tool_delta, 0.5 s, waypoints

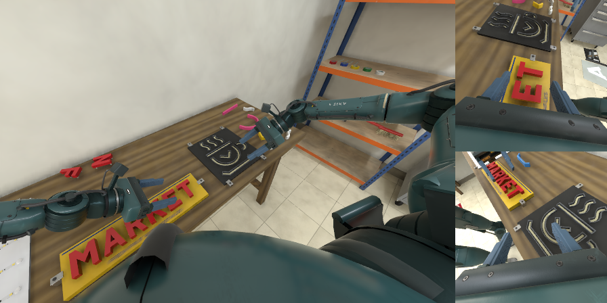R 71 389 396, -77 61 -22, -27 0 96, 77. L -192 421 240, 60 59 54, 66 1 -75, 77. Base. Head -20 46. Camera 507, 0 72 70, 100 0 0

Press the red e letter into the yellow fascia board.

R500500500 L509498487500500500533 B500500500
